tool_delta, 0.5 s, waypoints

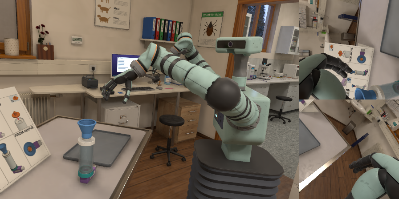R 86 149 1211, 0 100 0, -100 0 8, 81, tips 13 -10 103, 18 89 104, 3 90 105. L -101 196 755, -21 84 -51, 91 -2 -42, 61, tips 13 -2 104, 18 -77 105, 4 -76 105. Base. Camera 471, 2 24 97, 100 -9 0

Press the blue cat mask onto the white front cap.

done
